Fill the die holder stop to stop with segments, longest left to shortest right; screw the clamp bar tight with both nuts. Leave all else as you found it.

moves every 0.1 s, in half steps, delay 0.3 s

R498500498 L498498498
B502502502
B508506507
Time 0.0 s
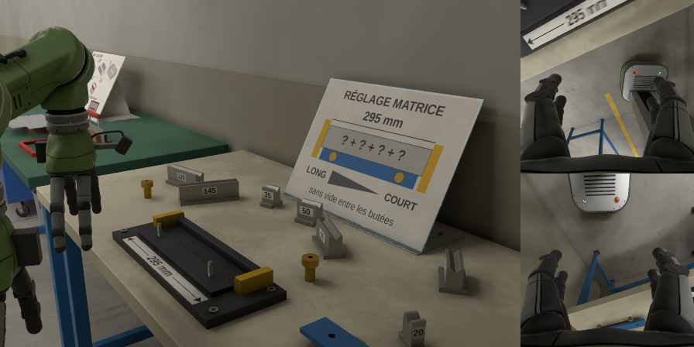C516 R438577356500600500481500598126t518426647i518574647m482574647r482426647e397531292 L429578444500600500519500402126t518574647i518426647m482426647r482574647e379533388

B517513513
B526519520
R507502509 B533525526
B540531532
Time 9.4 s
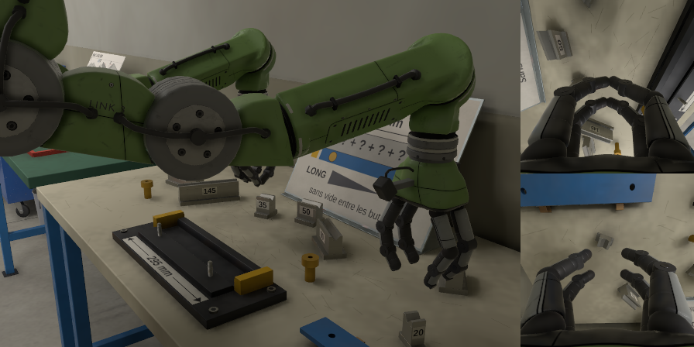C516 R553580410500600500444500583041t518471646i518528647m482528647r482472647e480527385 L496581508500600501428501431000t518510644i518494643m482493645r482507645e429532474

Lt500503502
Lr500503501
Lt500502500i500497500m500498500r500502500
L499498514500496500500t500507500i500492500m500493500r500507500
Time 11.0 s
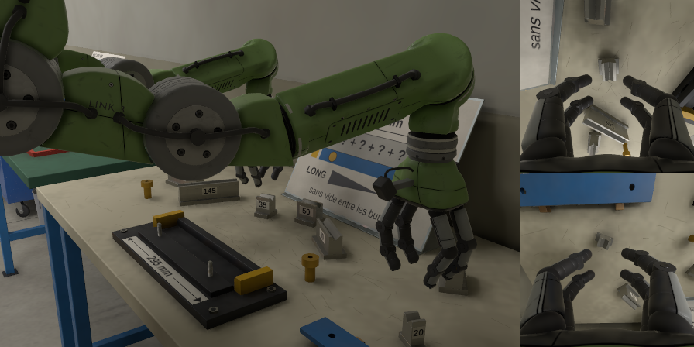C516 R553580410500600500444500583041t518471646i518528647m482528647r482472647e480527385 L499587533500600500440500420044t518530646i518470646m482470647r482530646e437529487

L494514495500492500500t500499500i500501500m500501500
L491530493502484500500i500502500m500503500r500498500
L491540493502488500500t500492498i500512497m500512497r500489497
L496540496500494498500t500496500i500504500m500504500r500496500
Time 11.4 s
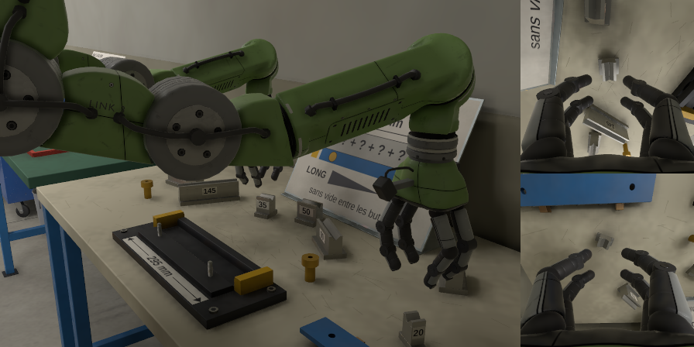C516 R553580410500600500444500583041t518471646i518528647m482528647r482472647e480527385 L499587533500600500440500420044t518530646i518470646m482470647r482530646e437529487

L498538498t500492501i500507501m500507501r500493501
L498530500t500491502i500509502m500509502r500492502
L498518500t500489501i500511501m500511501r500490501
Lt500496498i500506498m500506498r500495498
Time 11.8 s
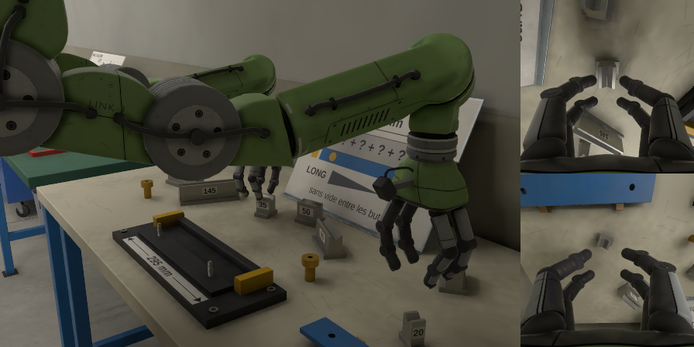C516 R553580410500600500444500583041t518471646i518528647m482528647r482472647e480527385 L498596532500600500447500415032t518524646i518477645m482477646r482524645e436532486

Lt500488494i500517492m500515492r500485493
L498502500t500480489i500528485m500523486r500477487
Lt500478489i500532483m500524486r500476487
Lt500477489i500532483r500482490
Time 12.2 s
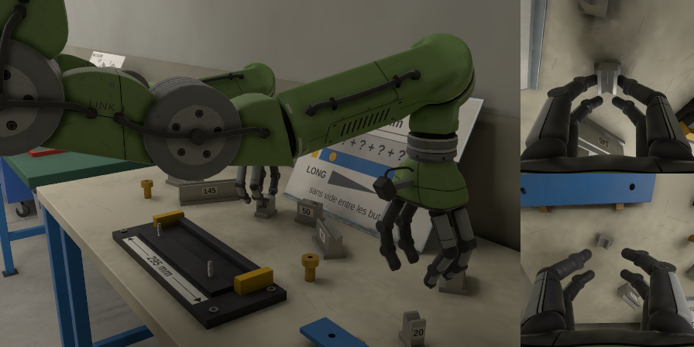C516 R553580410500600500444500583041t518471646i518528647m482528647r482472647e480527385 L498599532500600500447500415022t518519647i518480647m482487646r482515646e436533486

Li500533483r500482490
Lm500518490
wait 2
L498474498
L498448498
L498426496
L495420487500502500500
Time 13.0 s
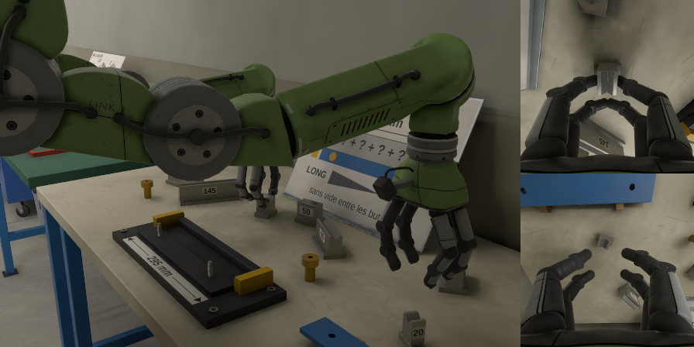C516 R553580410500600500444500583041t518471646i518528647m482528647r482472647e480527385 L498599532500600500447500415019t518517646i518482646m482496641r482506641e436534486

L494432459500506500500e494488481
L490456427500510500500e484506464
Re504500500 L484478402500514502500e471512451
L483492394498516502500
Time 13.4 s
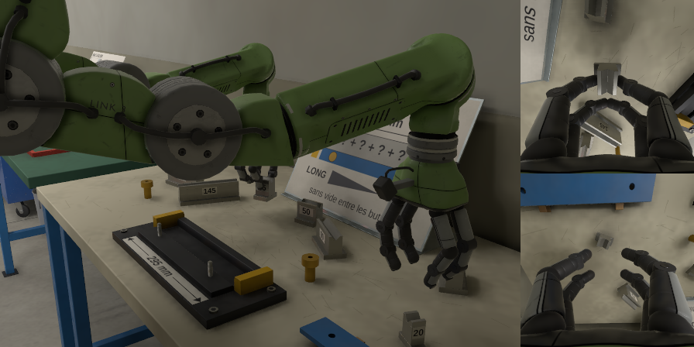C516 R553580410500600500444500583041t518471646i518528647m482528647r482472647e480527385 L498587531500600501446501416019t518517646i518482646m482496641r482506641e435530485

L483498390498516500500
L484500388498516500500
L484500388498516500500
L483500390498516502500
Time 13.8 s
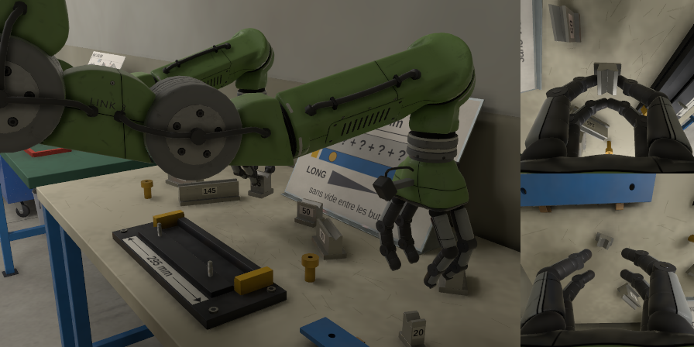C516 R553580410500600500444500583041t518471646i518528647m482528647r482472647e480527385 L496581513500600501439501421019t518517646i518482646m482496641r482506641e429532475

L483500390498516502500
L484500388498514500500
L482500387498514500500
L483498390498516500500
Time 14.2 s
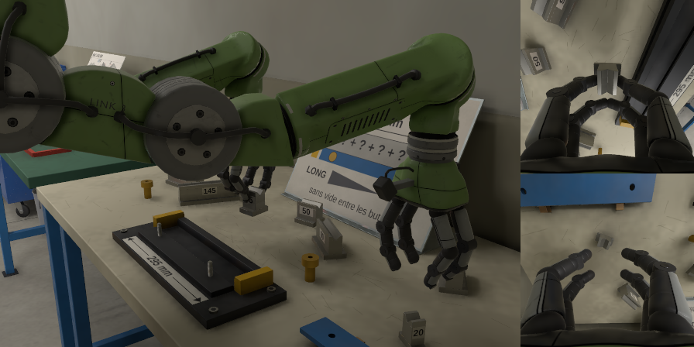C516 R553580410500600500444500583041t518471646i518528647m482528647r482472647e480527385 L492581490500600501430501429019t518517646i518482646m482496641r482506641e420533465

L483498394496516500500
L484500402496514500500e490504485
L488498424498510500500
L491498449498506500500
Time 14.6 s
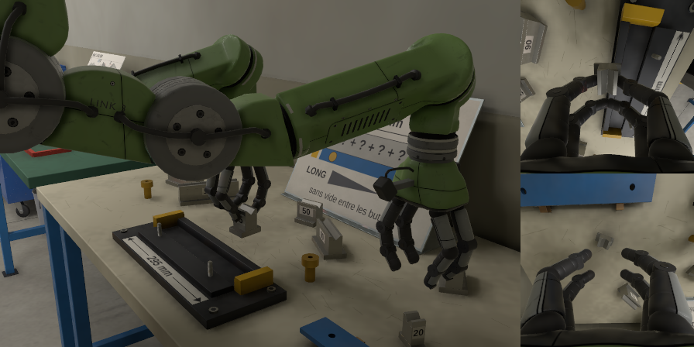C516 R553580410500600500444500583041t518471646i518528647m482528647r482472647e480527385 L489582466500600502422501437019t518517646i518482646m482496641r482506641e413533459

L495496473498504500500
hold
hold
L498498500498500500500
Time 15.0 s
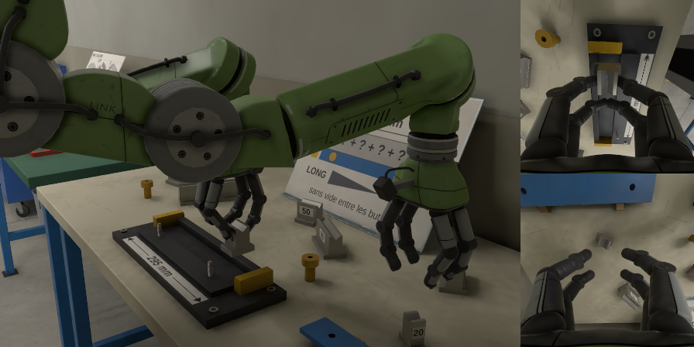C516 R553580410500600500444500583041t518471646i518528647m482528647r482472647e480527386 L487582450501600501418501443019t518517646i518482646m482496641r482506641e411534457

L498500500
L500514502498500500500
L504532504498498500500
L502538504
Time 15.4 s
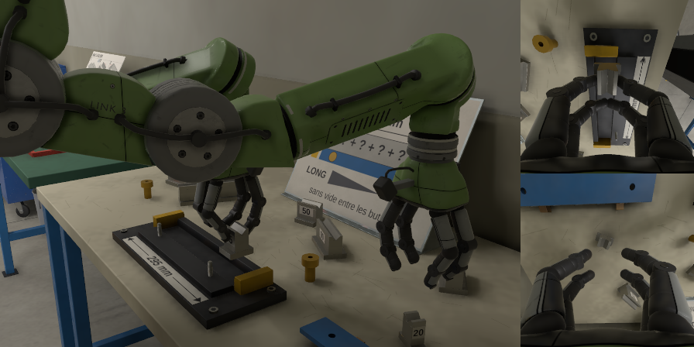C516 R553580410500600500444500583041t518471646i518528647m482528647r482472647e480527386 L487582449500600501417501444019t518517646i518482646m482496641r482506641e411534457

L500536502
L498528500
L496522498
L498518498
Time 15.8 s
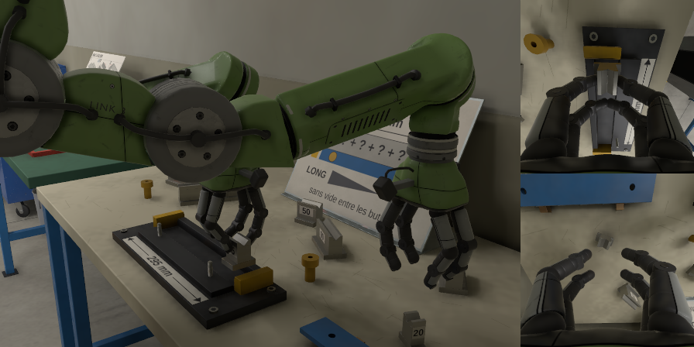C516 R553580410500600500444500583041t518471646i518528647m482528647r482472647e480527385 L488588450499600500418499443019t518517646i518482646m482496641r482506641e412536457

L498514498
L503508494
L503502492
L501500494
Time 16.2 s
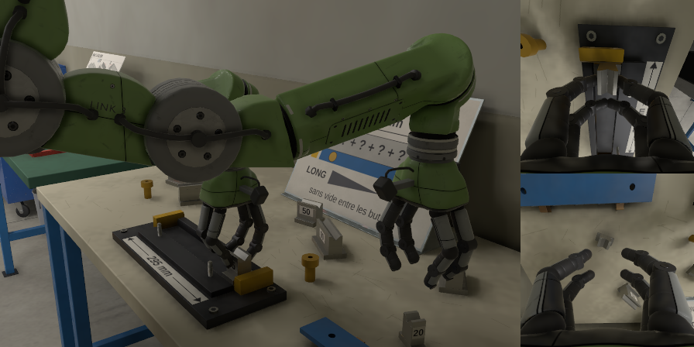C516 R553580410500600500444500583041t518471646i518528647m482528647r482472647e480527385 L488594450500600500418500443019t518517646i518482646m482496641r482506641e411538457

hold
hold
hold
Lt500488495i500518493m500509495r500491495
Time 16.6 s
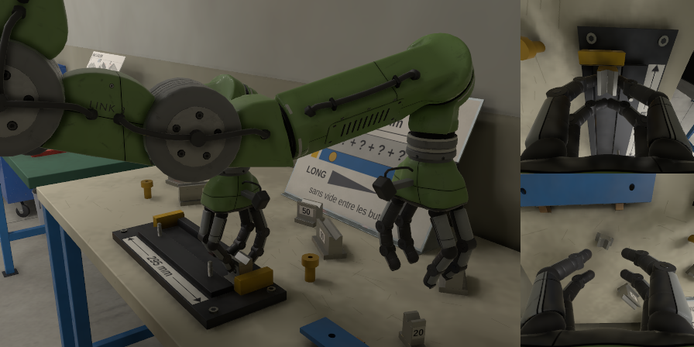C516 R553580410500600500444500583041t518471646i518528647m482528647r482472647e480527386 L488595449500600500418500443019t518517646i518482646m482496641r482506641e412539457

Lt501500500i500501500m500501500r500499500
L500498496t500501500i500499500m500499500r500501500
L500494496t500501500i500499500m500499500r500501500
L498476498t500501500i500499500m500498500r500501500
L498454502t500499500i500501500m500501500r500499500
L503440512t500505499i500495499m500492501r500508501
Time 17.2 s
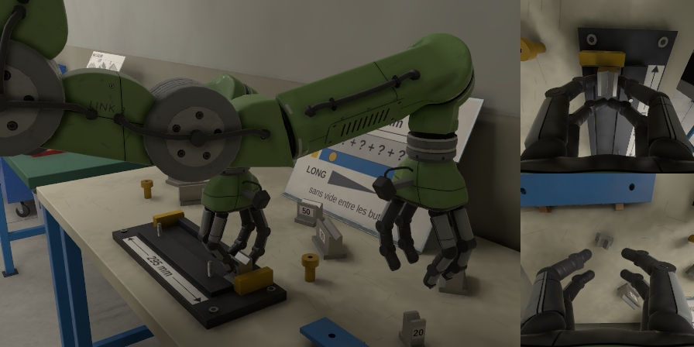C516 R553580410500600500444500583041t518471646i518528647m482528647r482472647e480527386 L489595449500600500418500443024t518520646i518480647m482494642r482508642e412539457

L511436529500496500500t500510500i500490500m500482503r500516503
L530456561500492500500t500509500i500491500m500480504r500518504
Re502498500 L547480589500490500500m500485503r500514503e552494518
Re502496500 L555496604500490502500m500491502r500508502e564500525
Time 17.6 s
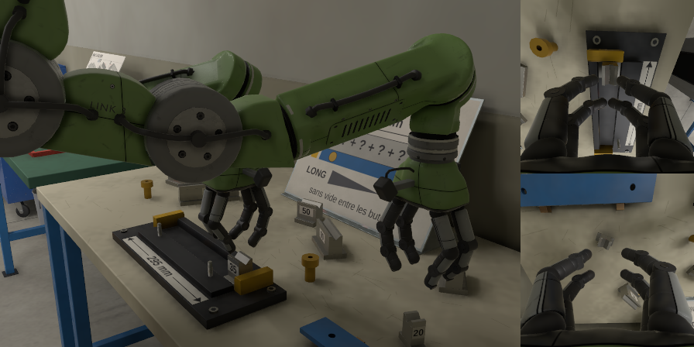C516 R553580410500600500444500583041t518471646i518528647m482528647r482472647e480527385 L490585450500600500418500443028t518522646i518478646m482490642r482511642e413535457

L557498610502488500500r500504501
L557498612502488500500
L557498610502488498500r500502500
L557498610502488498500t500501500
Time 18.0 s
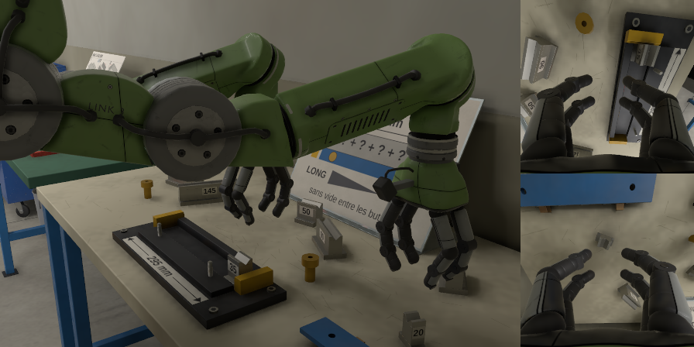C516 R553580410500600500444500583041t518471646i518528647m482528647r482472647e480527385 L500581469499600499422499437043t518529646i518471646m482472646r482528646e423533460

L557498610502488498500r500501500
L557498610502488498500m500499500
L555502606502488496500
L547510591502492496500
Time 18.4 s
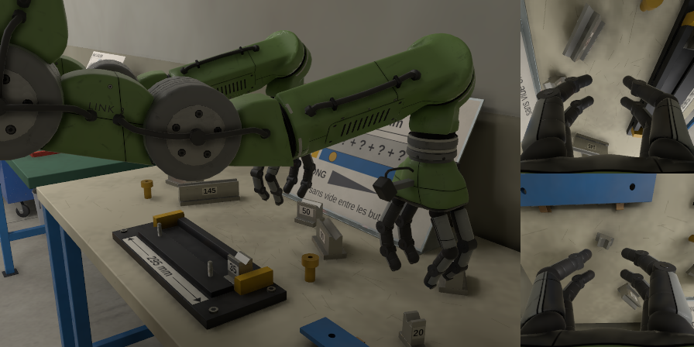C516 R553580410500600500444500583041t518471646i518528647m482528647r482472647e480527385 L512581492499600499428498430043t518530646i518470646m482471646r482530646e437529469

L537520572502494496500
L525524551
L517524534
L507514515
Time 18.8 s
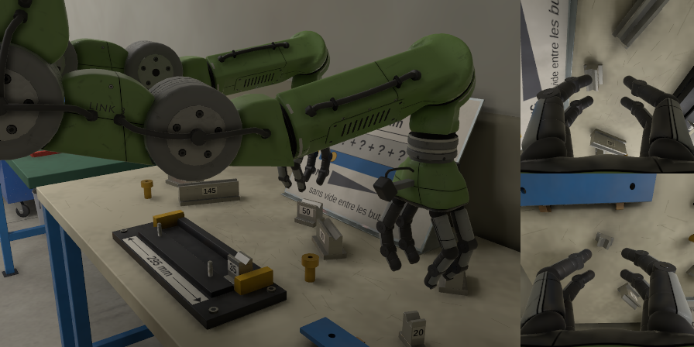C516 R553580410500600500444500583041t518471646i518528647m482528647r482472647e480527385 L523583513499600499433498425044t518530646i518470646m482470646r482530646e452522481

L500504504
hold
hold
L496518496t500499500e504494500
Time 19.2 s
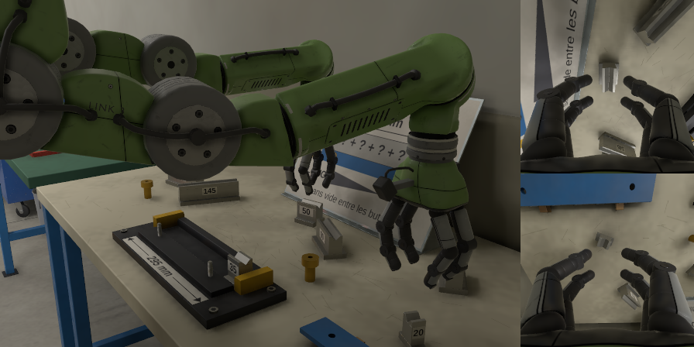C516 R553580410500600500444500583041t518471646i518528647m482528647r482472647e480527385 L527587520500600499434499425044t518530646i518470646m482470646r482530646e457519487

L495538493t500494499i500509498m500508498r500491498
L494542495t500499500i500502500m500501500r500498500
L496538498t500498500i500504500m500503500r500497500
L498532500t500490498i500513497m500513497r500487497
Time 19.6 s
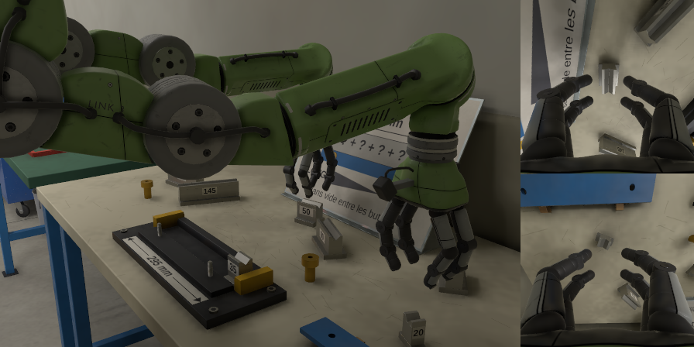C516 R553580410500600500444500583041t518471646i518528647m482528647r482472647e480526385 L526590519500600500434500425043t518530646i518471646m482470646r482530646e457519486

L496528498t500496501i500503501m500503501r500497501
L496514500t500493501i500506501m500506501r500493501
Lt500499501i500500501m500500501r500500501
L498498500t500489496i500517494m500517494r500483494
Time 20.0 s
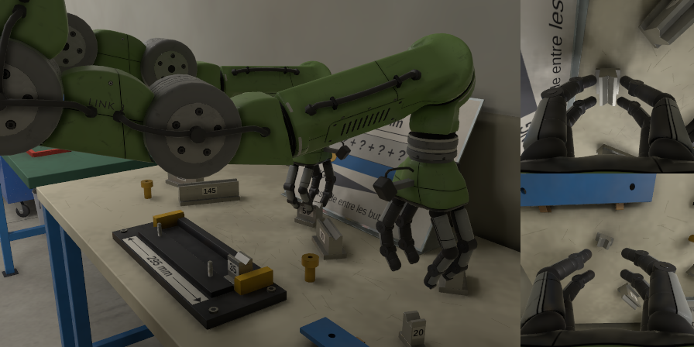C516 R553580410500600500444500583041t518471646i518528647m482528647r482472647e480526385 L526598519500600500434500425026t518522645i518480645m482479645r482521645e457521486

Lt500481491i500529486m500528487r500471486
L498494500t500477490i500533483m500532484r500467483
L498474500t500479490
L498450498
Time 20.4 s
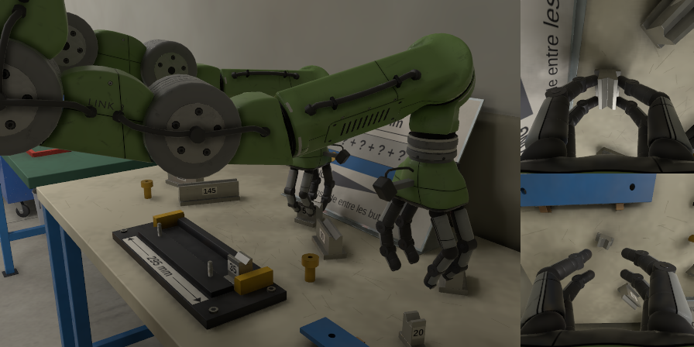C516 R553580410500600500444500583041t518471646i518528647m482528647r482472647e480526385 L526599519500600500434500425021t518519646i518482646m482482645r482519646e457522486

L496430498
L491422491
L479430472500502500500e482496482
L465448448500506502500e469518469
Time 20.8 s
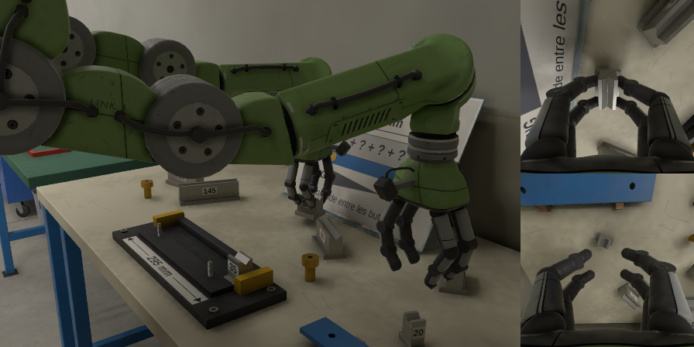C516 R553580410500600500444500583041t518471646i518528647m482528647r482472647e480526385 L526593519500600500434500425020t518518645i518483645m482483645r482518645e456521486

Re504500502 L451474431500508502500e454528459
L444490418500510502500
L441498411500510502500
L441498411500510502500
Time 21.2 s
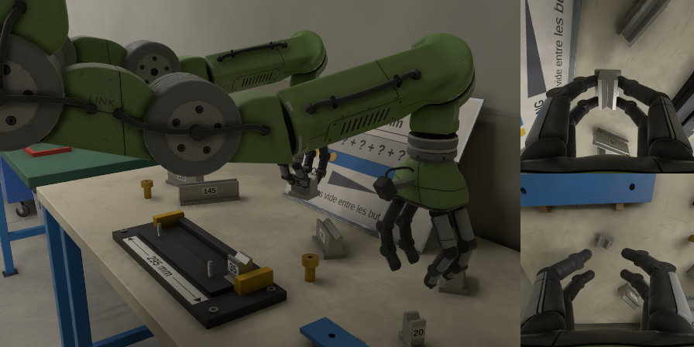C516 R553580410500600500444500583041t518471646i518528647m482528647r482472647e480526385 L521581511501600500432501427020t518518645i518482645m482483645r482518645e451522482

L443498414498510502500
L443498414498510502500
L441498411498510500500
L441498413500510500500
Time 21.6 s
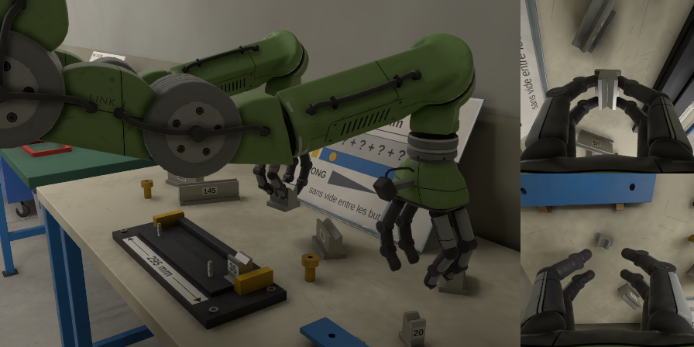C516 R553580410500600500444500583041t518471646i518528647m482528647r482472647e480526385 L509581493500600501427501432020t518518645i518482645m482483645r482518645e437528471

L441498413500510502500
L443498414498510502500
L444498416498508502500
L450498424498508502500
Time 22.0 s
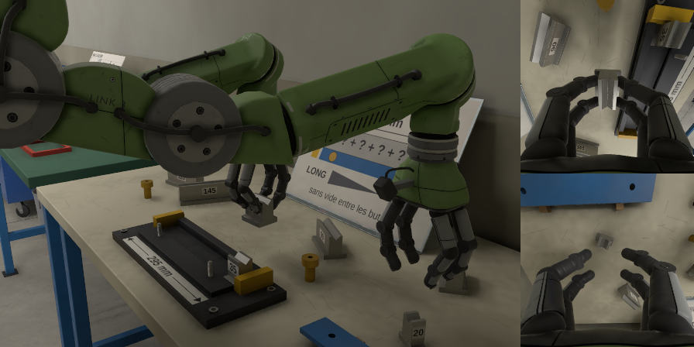C516 R553580410500600500444500583041t518471646i518528647m482528647r482472647e480526385 L497582475501600501422502437020t518518645i518482645m482483645r482518645e423531463

L462498444498506502500
L474498463498504502500e482506496
L486498480e492506497
hold
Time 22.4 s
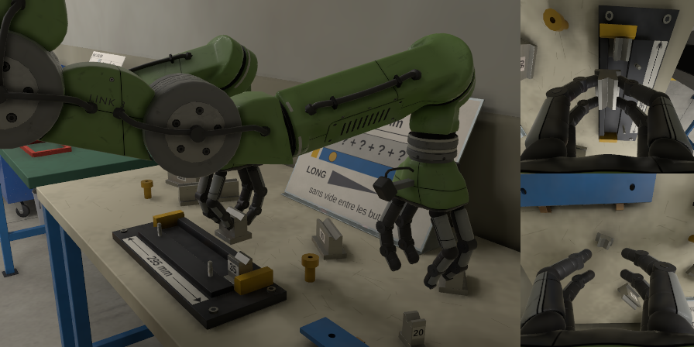C516 R553580410500600500444500583041t518471646i518528647m482528647r482472647e480526385 L488582460501600501419501442020t518518645i518482645m482483645r482518645e411531458

hold
hold
L498514500498500500500
L498534500
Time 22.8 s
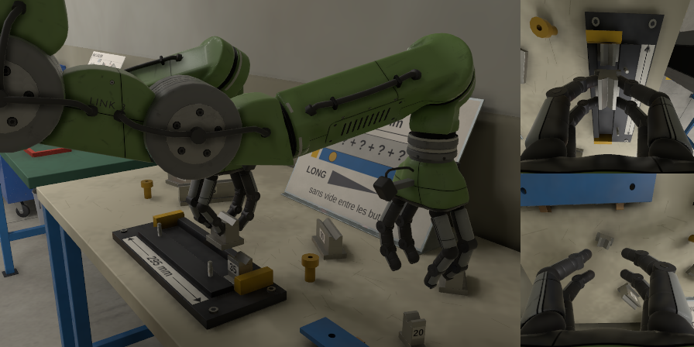C516 R553580410500600500444500583041t518471646i518528647m482528647r482472647e480526386 L485582455500600500418500443020t518518645i518482645m482483645r482518645e408532458

L496540500498502500500
L498534500
L498528500
L498522500
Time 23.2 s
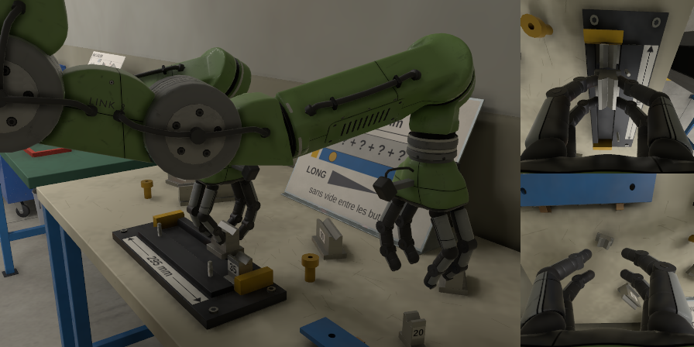C516 R553580410500600500444500583041t518471646i518528647m482528647r482472647e480526385 L485587455499600499418499443020t518518645i518482645m482483645r482518645e408533458

L498518498
L498514498
L501508494
L503500492
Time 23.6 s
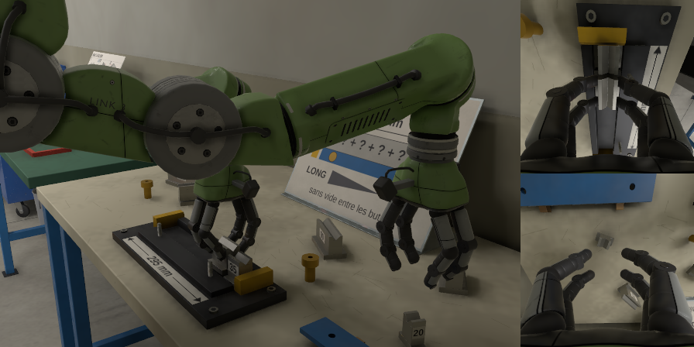C516 R553580410500600500444500583041t518471646i518528647m482528647r482472647e480526385 L485594455500600499417499444020t518518645i518482645m482483645r482518645e408536458

hold
hold
hold
hold
